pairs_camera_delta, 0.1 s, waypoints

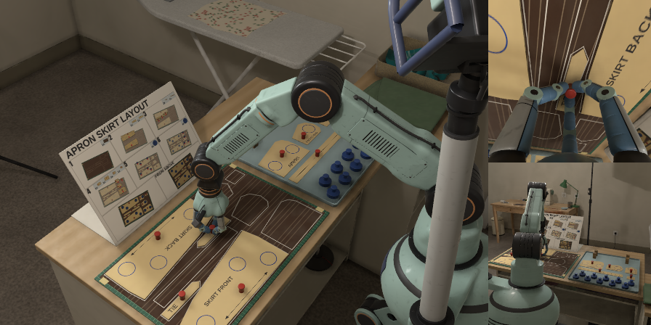R -88 184 1440, 1 74 67, -63 -51 58, 8, tips 0 -11 146, 11 6 146, -11 6 146. Base. Camera 1126, 0 -74 -67

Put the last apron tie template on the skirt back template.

position x=+0 y=+0 z=+0 grip=-8 thumb thumb_x=+0 thumb_y=+3 thumb_z=-2 index index_x=-5 index_y=-2 index_z=-2 middle middle_x=+4 middle_y=-2 middle_z=-2 | base forward=+0 left=+0 turn_left=+0.0
